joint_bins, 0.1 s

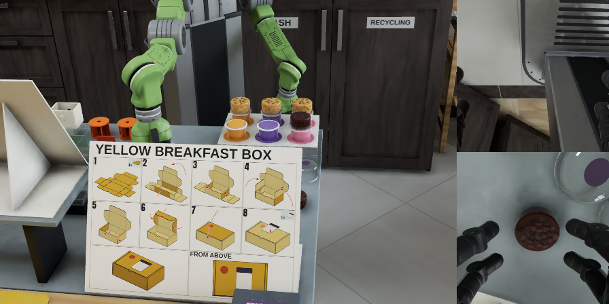R joints 39 -8 60 48 143 116 26, 441 -481 837, 9 -2 -100, 24 97 0, 63, tips 18 -39 146, 18 39 146, -18 40 146, -18 -39 146. L joints -8 -37 -4 100 157 87 -108, 77 189 598, -25 0 -97, 0 -100 0, 126, tips 18 74 147, 18 -74 147, -18 -74 147, -18 74 147. Torso joints 729. Base. Camera 1596 -1004 1604, -73 47 -50, 56 83 -5

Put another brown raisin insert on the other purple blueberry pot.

128 128 128 128 128 128 127 124 128 129 128 128 127 128 128 127 128 128 129 128 128 128 128 128 128 128 128 255 128 128 128 128 128 128 128 128 128 128 128 128 128 128 128 128
